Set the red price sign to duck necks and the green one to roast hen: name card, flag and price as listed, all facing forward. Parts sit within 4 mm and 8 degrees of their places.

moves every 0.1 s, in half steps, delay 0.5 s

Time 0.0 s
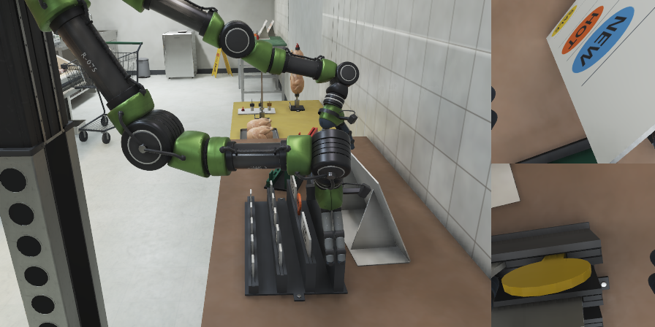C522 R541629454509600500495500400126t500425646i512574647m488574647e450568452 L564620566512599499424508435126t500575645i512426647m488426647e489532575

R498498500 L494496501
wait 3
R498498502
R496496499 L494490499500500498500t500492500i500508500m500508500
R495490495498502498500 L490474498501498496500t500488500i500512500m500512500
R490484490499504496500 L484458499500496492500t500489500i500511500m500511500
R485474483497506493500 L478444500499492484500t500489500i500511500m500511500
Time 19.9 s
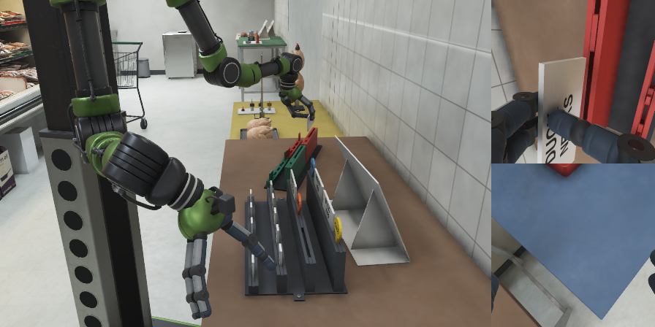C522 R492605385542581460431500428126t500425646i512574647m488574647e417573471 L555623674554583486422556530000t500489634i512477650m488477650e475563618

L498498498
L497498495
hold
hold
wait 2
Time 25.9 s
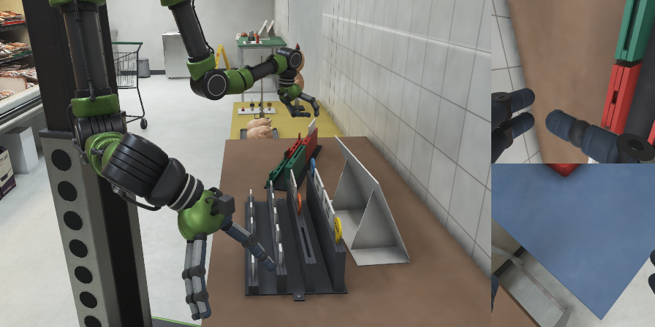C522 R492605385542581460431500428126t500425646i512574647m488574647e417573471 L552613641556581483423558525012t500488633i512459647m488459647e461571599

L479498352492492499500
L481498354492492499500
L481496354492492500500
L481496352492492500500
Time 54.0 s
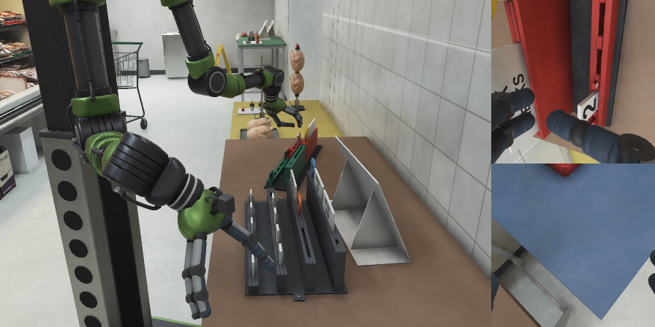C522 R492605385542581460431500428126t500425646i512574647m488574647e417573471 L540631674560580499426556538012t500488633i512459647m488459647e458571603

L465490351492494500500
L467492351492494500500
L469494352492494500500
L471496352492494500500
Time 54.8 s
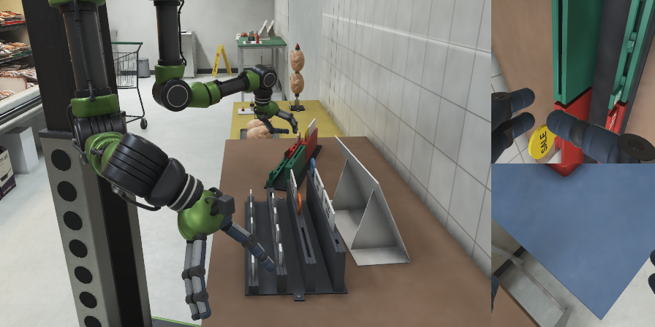C522 R491605385542581460431500428126t500425646i512574647m488574647e417573471 L530625627560580498424558530012t500488633i512459647m488459647e432573582

L479498352489492502500
L479498350489492502500
L482498348489492502500
L482496348487492502500
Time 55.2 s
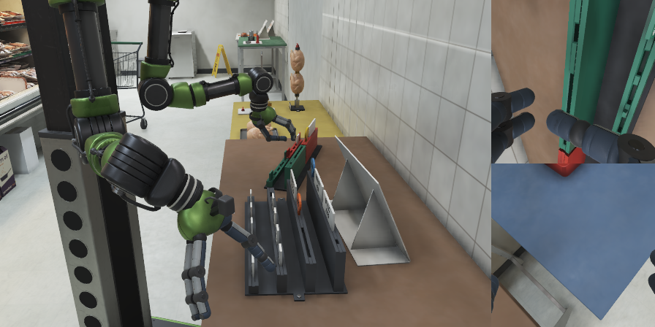C522 R491605385542581460431500428126t500425646i512574647m488574647e417573471 L526624603559580498422558524012t500488633i512459647m488459647e421571584

L482496348487492502500
L482496348487492502500
L484494346489492502500
L484494346489492502500
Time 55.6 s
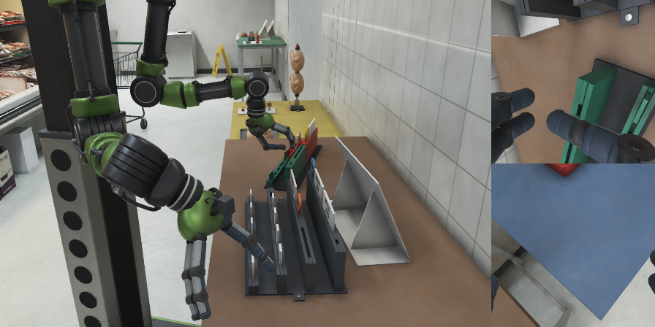C522 R492605385542581460431500428126t500425646i512574647m488574647e417573471 L523624579559581497421558518012t500488633i512459647m488459647e419571592

L484494346489494504500
L484494346491494504500
L482492346491494502500
L482492346491494502500
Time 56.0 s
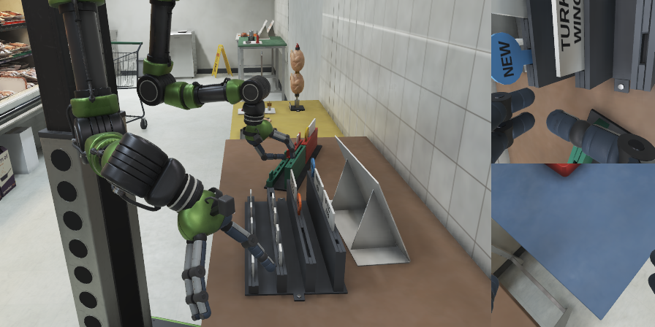C522 R492605385542581460431500428126t500425646i512574647m488574647e417573471 L520623555559581496420559511012t500488633i512459647m488459647e427572596

L480494348491494502500
L479496350491496502500
L479496350493496503500
L477498349493496503500
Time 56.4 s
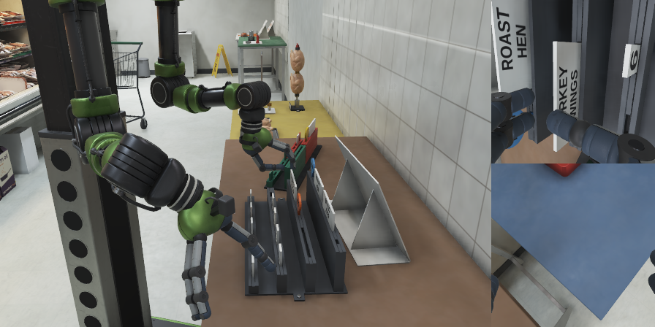C522 R492605385542581460431500428126t500425646i512574647m488574647e417573471 L518622531558582495418558505012t500488633i512459647m488459647e439574591

L477500351494496501500
L477506351494496501500
L475512353
L474522355496498501500
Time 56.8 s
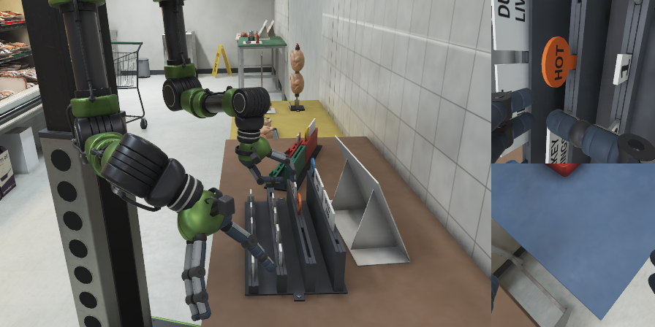C522 R491606385542581460431500428126t500425646i512574647m488574647e417573471 L516622507557582494418557500012t500488633i512459647m488459647e449573578

L475532363495498503500
L480542390
L484548422496498501500
L490540457
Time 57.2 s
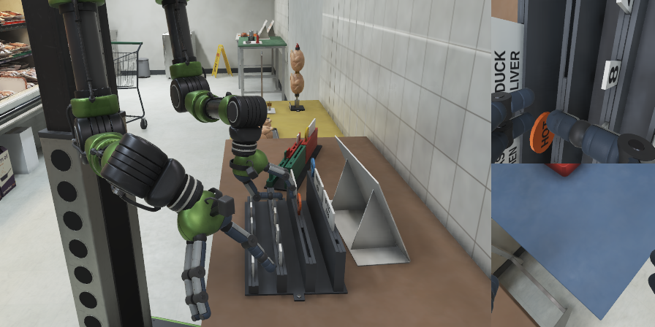C522 R491606385542581460431500428126t500425646i512574647m488574647e417573471 L513623483557582493418557496012t500488633i512459647m488459647e456569561

L493524480
hold
hold
hold
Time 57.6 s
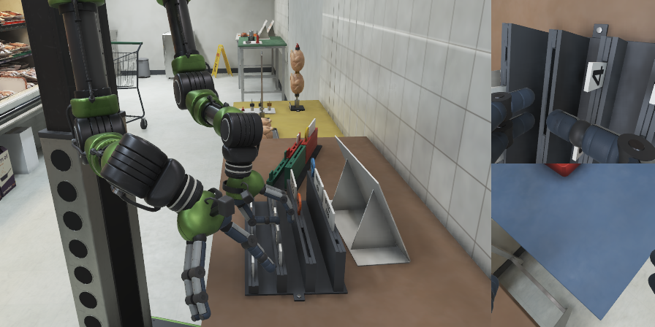C522 R491606385542582460431500428126t500425646i512574647m488574647e417573471 L510628461556582493417556494012t500488633i512459647m488459647e460562545

hold
hold
hold
L499498506
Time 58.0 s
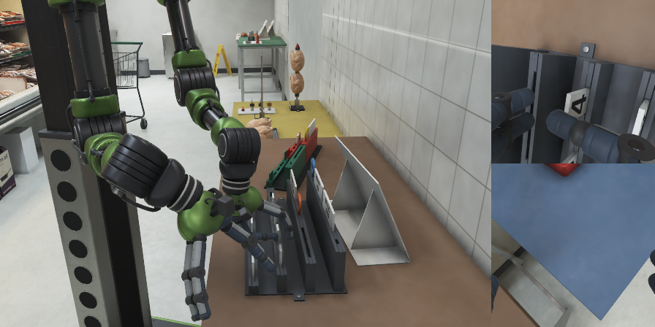C522 R491605385542581460431500428126t500425646i512574647m488574647e417573471 L509632457556582492417556493012t500488633i512459647m488459647e460560542

hold
hold
L499498504
hold
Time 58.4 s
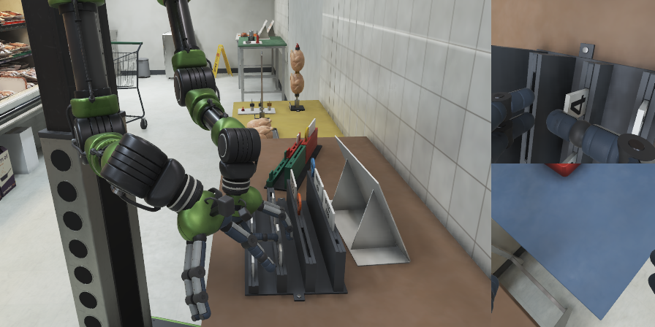C522 R491606385542581460431500428126t500425646i512574647m488574647e417573471 L509632457556582492417556493012t500488633i512459647m488459647e460560542

hold
L499514504
L497528504
L497542504
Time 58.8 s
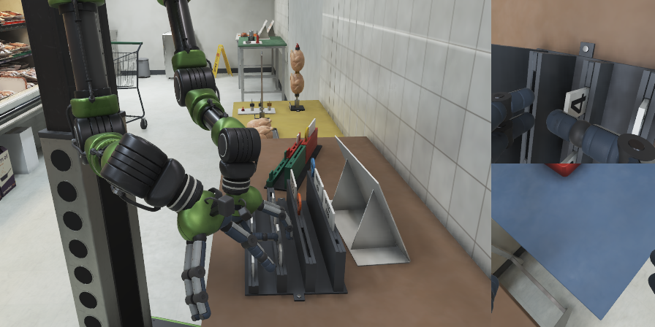C522 R491605385542581460431500428126t500425646i512574647m488574647e417573471 L509632458556582492417556493012t500488633i512459647m488459647e460561542

L497546504
L501542504
L504532503
L506518501
hold
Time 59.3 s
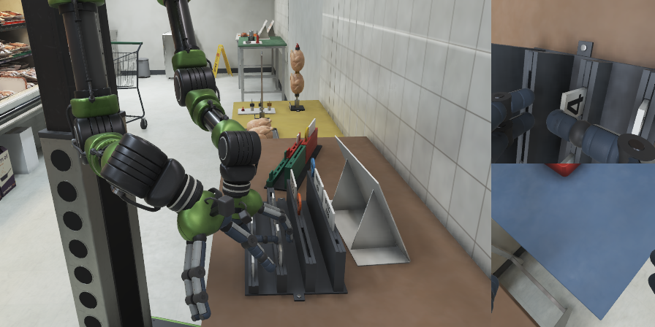C522 R491606385542581460431500428126t500425646i512574647m488574647e417573471 L509636458556582492417556493012t500488633i512459647m488459647e461560542

hold
hold
hold
Li500508500m500507500
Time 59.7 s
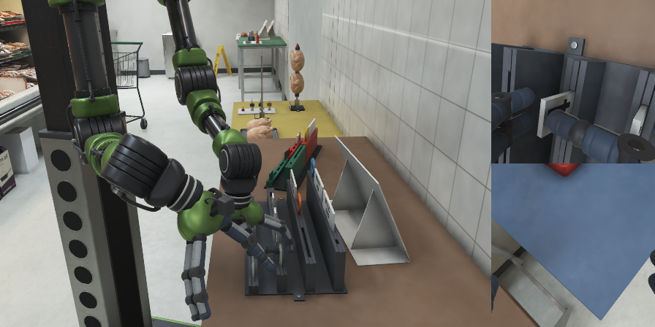C522 R491606385542581460431500428126t500425646i512574647m488574647e417573471 L510642458556582492417556493012t500488633i512459647m488459647e462559540

Li500504502m500504502
Li500504502m500504502
Li500504502m500504502
Li500505501m500505501
L497498504i500506501m500506501
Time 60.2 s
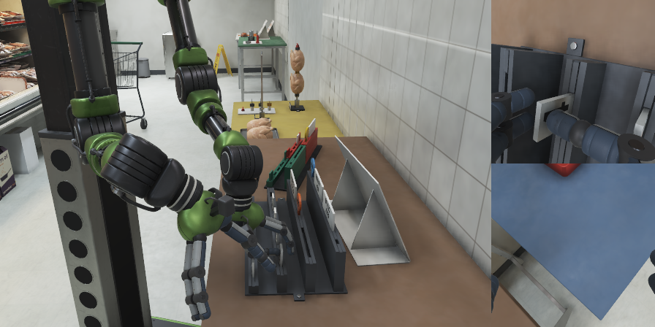C522 R491605385542581460431500428126t500425646i512574647m488574647e417573471 L510642458556582492417556493012t500488633i512459647m488459647e462559539

Li500507500m500507500
Li500507500m500507500
Li500507500m500507500
Li500507500m500507500
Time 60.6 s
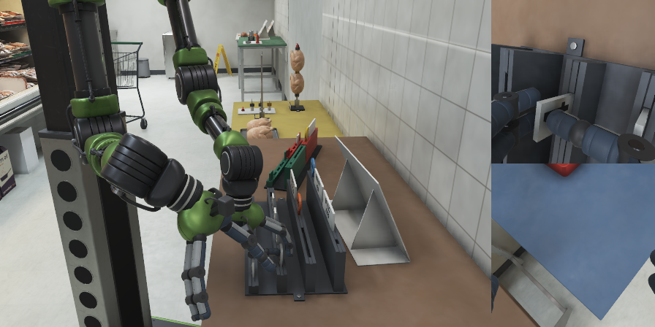C522 R491606385542581460431500428126t500425646i512574647m488574647e417573471 L510642458556582492417556493006t500488633i512465649m488465649e462559539

Li500507499m500507499
Li500508499m500508499
Lt500499499i500509498m500508498
Lt500498499i500508498
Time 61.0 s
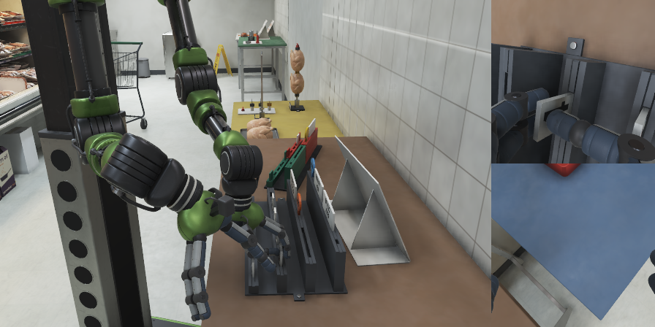C522 R491606385542581460431500428126t500425646i512574647m488574647e417573471 L510642458556582492417556493000t500488633i512473649m488473649e462559540

L500490502t500497498
L500470502t500495498
L500444510
L501420527500502500500
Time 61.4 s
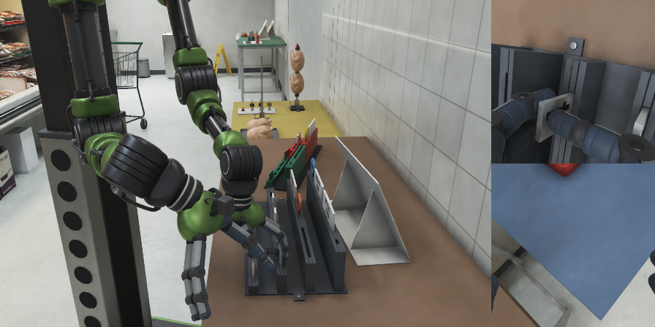C522 R491605385542581460431500428126t500425646i512574647m488574647e417573471 L510642458556582492417556493000t500489633i512477649m488477649e462559540

L506410556
L510410589500504498500
L515422617500504498500
L519434636500506498500
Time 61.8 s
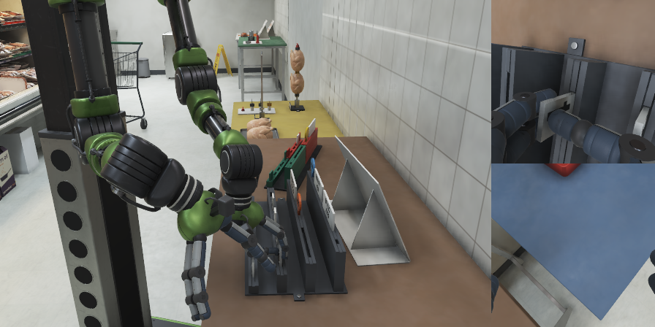C522 R492606385542582460431500428126t500425646i512574647m488574647e417573471 L510640458556582492417556493000t500489634i512477649m488477649e461560541

L520448644
L521460648500506498500
L521468650500506498500
L520474652500506498500
